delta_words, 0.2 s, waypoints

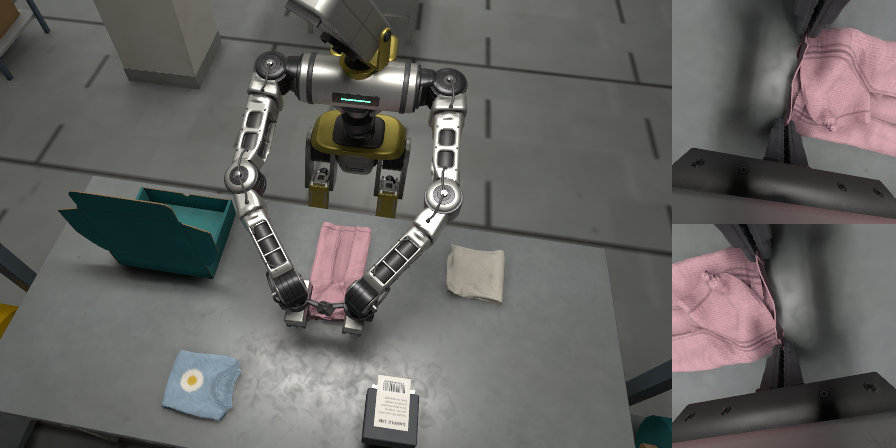R -80 1182 468, 11 99 7, -14 8 -99, 4. L 38 1182 450, -9 99 9, 16 -8 98, 3. Base. Camera 1207, 0 84 54, 100 0 0

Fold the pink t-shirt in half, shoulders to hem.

R right 1 up 16 away 7 tipnear 1 open 2 L right 1 up 16 away 8 tipnear 1 close 3 B500500500
